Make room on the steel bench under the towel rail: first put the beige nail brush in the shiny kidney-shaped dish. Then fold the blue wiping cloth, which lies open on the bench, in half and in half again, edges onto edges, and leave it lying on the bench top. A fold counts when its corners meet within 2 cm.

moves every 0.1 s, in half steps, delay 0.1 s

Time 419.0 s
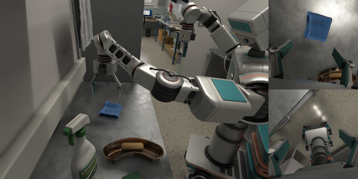C528 R573573484500600500543500590144e625518550 L467608428500600500598500479104e530567378

L485578531500512500460
L488564525500510502460
L492546519
L495526510500504502500
hold
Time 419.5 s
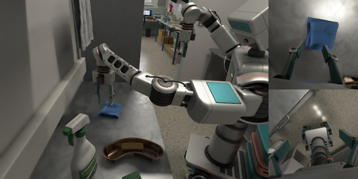C528 R573573484500600500543500590144e625518550 L464622433500600500596500472060e529573382

hold
hold
L498514504500494500471
L496528504500488500469
L495540506500488500500
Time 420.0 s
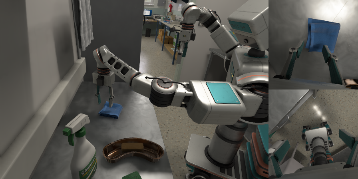C528 R573573484500600500543500590144e625518550 L464625434500600500596500474054e529575383

L498540502
L500536502
L500530500502498500491
L502520500
L506512499500500500490
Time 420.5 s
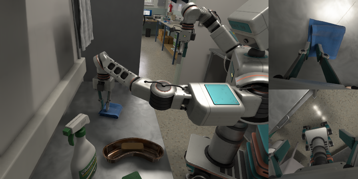C528 R573573484500600500543500590144e625518550 L464631434500600500597500477020e529578383

L508504497
L510500497500500500489
L510500497
L510500497e497492486
Le499494490
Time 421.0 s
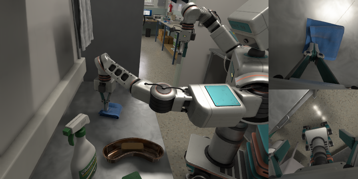C528 R573573484500600500543500590144e625518550 L465632434500600500597500477000e529579380

hold
L502496500
L500492500
L502482502
L504472502
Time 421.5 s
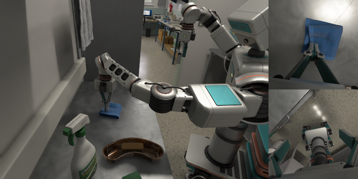C528 R573573484500600500543500590144e625518550 L466631434500600500597500477000e529578379

L505466509
L503468510
L499486514
L495508512
L493524507
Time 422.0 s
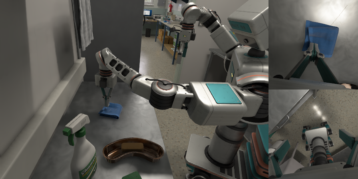C528 R573573484500600500543500590144e625518550 L467626435500600500597500477000e529575380

L494530503
hold
L498512500
hold
hold
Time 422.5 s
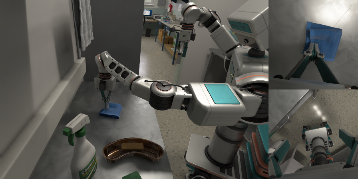C528 R573573484500600500543500590144e625518550 L466631436500600500597500477000e529577382

hold
L499492494500500500516
L497484488500502500528
L494480477500508500500
L495484469500516500500
L496492476
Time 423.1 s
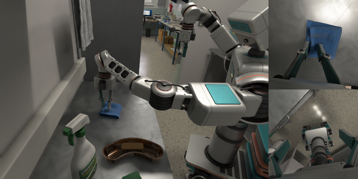C528 R573573484500600500543500590144e625518550 L465629434500600500597500476028e529577381

L497500486500510500500
L498512496
L500522498
L500530498
L500530498500500500491
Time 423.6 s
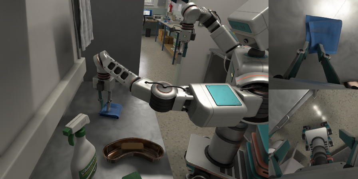C528 R573573484500600500543500590144e625518550 L465630431500600500595500469028e529578378

L502522500
L506510501500500500482
L508502499
L508500497500500500495
L508502497500500500495
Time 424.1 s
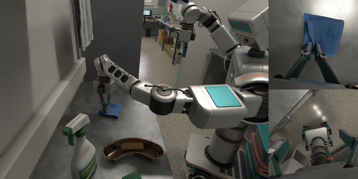C528 R573573484500600500543500590144e625518550 L466633431500600500595500469006e529580377

L508502497
hold
hold
L500496500
L500490500
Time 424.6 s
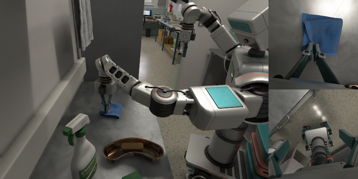C528 R573573484500600500543500590144e625518550 L467633430500600500595500469003e529580375

L500480502
L502470504
L499466510
L497468514
L492486515
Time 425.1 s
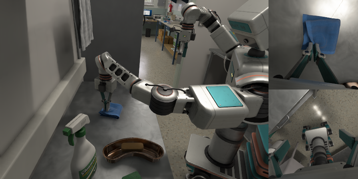C528 R573573484500600500543500590144e625518550 L467629431500600500595500469003e529578376

L488504515
L489520511
L491526505
L496520502
hold
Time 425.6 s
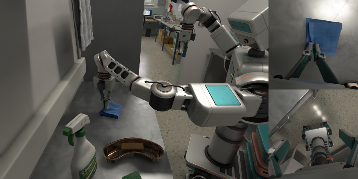C528 R573573484500600500543500590144e625518550 L465630434500600500595500469003e529578381

hold
L500502500
hold
hold
L498498502
L498496502498498500500
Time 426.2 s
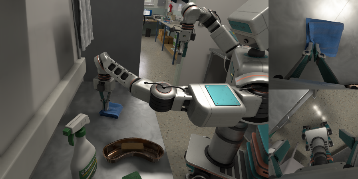C528 R573573484500600500543500590144e625518550 L465631434500600500595500469003e529578381

L496498504
L496504504498500500526
L496506502500500500500
hold
hold
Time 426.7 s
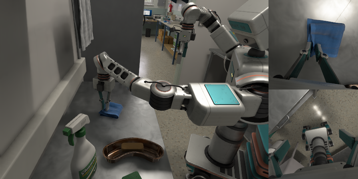C528 R573573484500600500543500590144e625518550 L464631434500600499595500470029e529578383

L498496500500500500538
L496478502
L492454499500500500540
L499422492500500500539
L508398481500500500540
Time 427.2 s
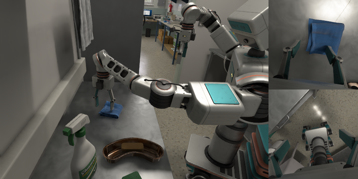C528 R573573484500600500543500590144e625518550 L463625434500600500595500470099e530575384

L517388472500500500534
L521390466500500500524
L519410470
L514434477
L509464487
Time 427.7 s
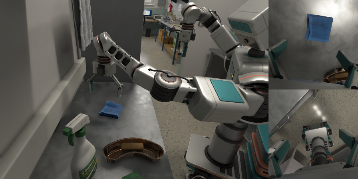C528 R573573484500600500543500590144e625518550 L466606429500600500595500470144e530566379

hold
hold
hold
hold
L500500500
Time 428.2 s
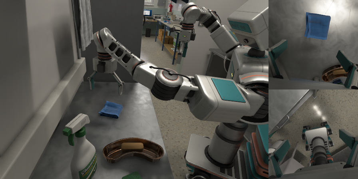C528 R573573484500600500543500590144e625518550 L467603427500600500595500470144e530563378

hold
hold
hold
hold
hold
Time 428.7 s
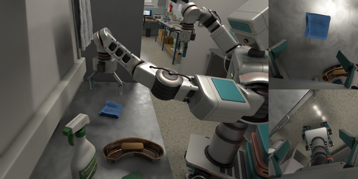C528 R573573484500600500543500590144e625518550 L467603427500600500595500470144e530563378

done
